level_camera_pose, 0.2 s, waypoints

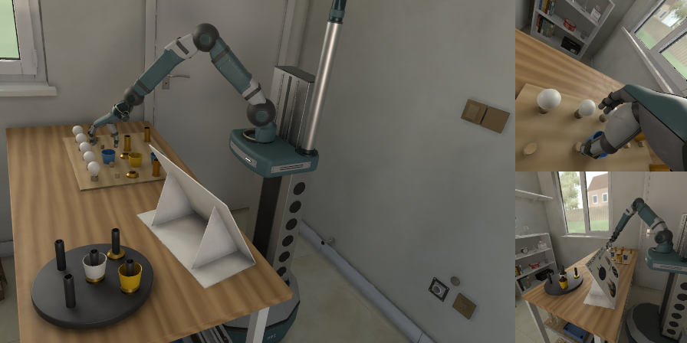R -522 672 1431, 1 100 0, -100 1 0, 71, tips 16 4 125, 21 89 126, 4 90 126. Base. Camera 796, 6 44 89, 99 -14 0
R370668608501600500400501500071t500500500i500500500m500500500 B500500500

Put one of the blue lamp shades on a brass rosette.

R368672622500600500400500509071i500501500m500501500
